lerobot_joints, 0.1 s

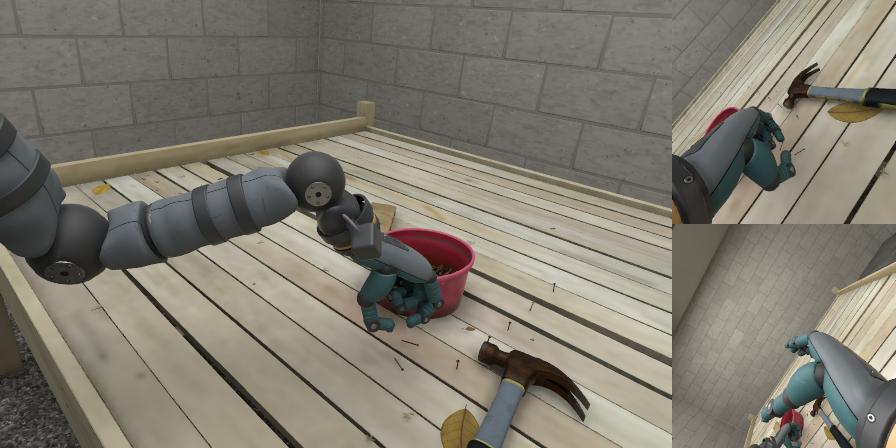R joints 32 25 -9 91 -74 46 -146, 532 -70 826, -6 98 17, 100 5 5, 96, tips 15 -12 123, 21 106 124, 4 106 125, -13 107 122, -28 104 102. L joints 11 24 11 95 17 -72 12, 480 355 502, 3 -4 -100, -94 -33 -1, 6, tips 18 -32 106, 18 -63 108, 6 -43 74, -10 -40 66, -21 -39 59. Torso joints 425. Camera 395 -113 858, 0 91 -42, 100 2 5
{"right_j1.pos": 31.9, "right_j2.pos": 24.9, "right_j3.pos": -9.3, "right_j4.pos": 91.3, "right_j5.pos": -74.4, "right_j6.pos": 46.5, "right_j7.pos": -146.2, "right_grip.pos": 100, "right_thumb_x.pos": 14.9, "right_thumb_y.pos": -12.0, "right_thumb_z.pos": 123.1, "right_index_x.pos": 21.1, "right_index_y.pos": 105.6, "right_index_z.pos": 124.2, "right_middle_x.pos": 3.9, "right_middle_y.pos": 106.3, "right_middle_z.pos": 125.3, "right_ring_x.pos": -12.6, "right_ring_y.pos": 106.7, "right_ring_z.pos": 121.6, "right_little_x.pos": -28.1, "right_little_y.pos": 104.3, "right_little_z.pos": 102.2, "left_j1.pos": 11.0, "left_j2.pos": 24.2, "left_j3.pos": 10.5, "left_j4.pos": 94.7, "left_j5.pos": 17.4, "left_j6.pos": -71.7, "left_j7.pos": 12.3, "left_grip.pos": 7, "left_thumb_x.pos": 17.6, "left_thumb_y.pos": -31.6, "left_thumb_z.pos": 106.3, "left_index_x.pos": 17.8, "left_index_y.pos": -62.7, "left_index_z.pos": 107.5, "left_middle_x.pos": 6.1, "left_middle_y.pos": -43.5, "left_middle_z.pos": 74.4, "left_ring_x.pos": -10.0, "left_ring_y.pos": -39.8, "left_ring_z.pos": 66.2, "left_little_x.pos": -21.0, "left_little_y.pos": -39.3, "left_little_z.pos": 59.2, "t1.pos": 425.3}

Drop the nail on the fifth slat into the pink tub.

{"right_j1.pos": 31.8, "right_j2.pos": 24.9, "right_j3.pos": -9.3, "right_j4.pos": 91.3, "right_j5.pos": -74.4, "right_j6.pos": 46.5, "right_j7.pos": -146.2, "right_grip.pos": 100, "right_thumb_x.pos": 14.9, "right_thumb_y.pos": -12.0, "right_thumb_z.pos": 123.1, "right_index_x.pos": 21.1, "right_index_y.pos": 105.6, "right_index_z.pos": 124.3, "right_middle_x.pos": 3.9, "right_middle_y.pos": 106.3, "right_middle_z.pos": 125.3, "right_ring_x.pos": -12.6, "right_ring_y.pos": 106.7, "right_ring_z.pos": 121.6, "right_little_x.pos": -28.1, "right_little_y.pos": 104.3, "right_little_z.pos": 102.2, "left_j1.pos": 11.5, "left_j2.pos": 24.1, "left_j3.pos": 10.2, "left_j4.pos": 93.5, "left_j5.pos": 17.6, "left_j6.pos": -71.6, "left_j7.pos": 12.2, "left_grip.pos": 7, "left_thumb_x.pos": 17.9, "left_thumb_y.pos": -31.0, "left_thumb_z.pos": 106.1, "left_index_x.pos": 17.8, "left_index_y.pos": -62.2, "left_index_z.pos": 107.1, "left_middle_x.pos": 6.0, "left_middle_y.pos": -43.6, "left_middle_z.pos": 74.3, "left_ring_x.pos": -10.1, "left_ring_y.pos": -39.7, "left_ring_z.pos": 65.8, "left_little_x.pos": -20.6, "left_little_y.pos": -39.1, "left_little_z.pos": 58.7, "t1.pos": 425.3}
